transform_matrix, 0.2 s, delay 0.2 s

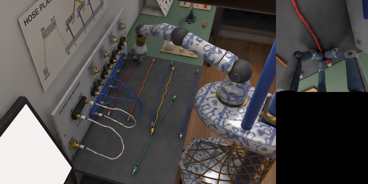R 704 -146 802, 10 -6 -99, 68 -72 11, 9, tips 0 -6 133, 13 9 133, -14 7 133. Base. Camera -54 1099 2029, 36 -59 -72, -86 -52 -1
matrix: 0.723 0.684 0.102 0.704 0.690 -0.721 -0.057 -0.146 0.034 0.112 -0.993 0.802; gripper: 0.009; thumb: 0.000 -0.006 0.133; index: 0.013 0.009 0.133; middle: -0.014 0.007 0.133
base: 0.000 0.000 0.000

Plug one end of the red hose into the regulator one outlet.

matrix: 0.723 0.684 0.099 0.681 0.691 -0.721 -0.059 -0.151 0.031 0.111 -0.993 0.803; gripper: 0.000; thumb: 0.000 0.000 0.130; index: 0.007 0.005 0.129; middle: -0.008 0.005 0.129
